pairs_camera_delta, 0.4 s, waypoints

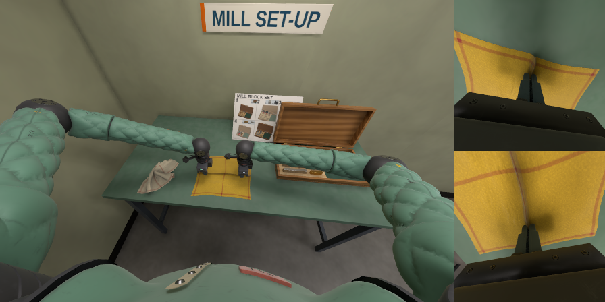R 84 133 842, 0 67 74, 6 -74 67, 2. L -121 122 853, 0 67 74, 6 -74 67, 2. Base. Head 3 47. Camera 1586, 0 -67 -74

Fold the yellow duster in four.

R: position x=+1 y=-24 z=-27 grip=-2 | L: position x=+0 y=-23 z=-26 grip=-2 | base forward=+0 left=+0 turn_left=+0.0 | head pan=+0.2 tilt=-0.2
